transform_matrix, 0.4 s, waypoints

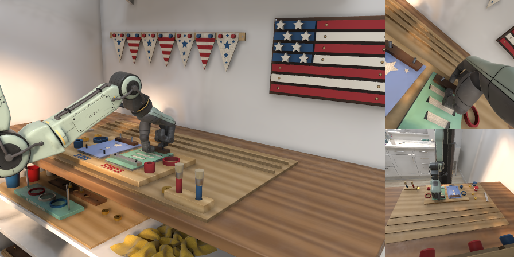R 579 166 35, 5 0 -100, 92 38 5, 7, tips 23 37 128, 24 73 130, 8 53 76, -13 51 67. Base. Camera 192 -825 380, 45 86 -24, 89 -45 2
matrix: -0.380 0.924 0.054 0.579 0.925 0.380 0.002 0.166 -0.018 0.051 -0.999 0.035; gripper: 0.007; thumb: 0.023 0.037 0.128; index: 0.024 0.073 0.130; middle: 0.008 0.053 0.076; ring: -0.013 0.051 0.067
base: 0.000 0.000 0.000

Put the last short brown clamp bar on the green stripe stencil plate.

matrix: -0.380 0.924 0.055 0.579 0.925 0.380 0.003 0.166 -0.018 0.052 -0.998 0.033; gripper: 0.010; thumb: 0.023 0.035 0.128; index: 0.024 0.075 0.131; middle: 0.008 0.053 0.077; ring: -0.013 0.050 0.067
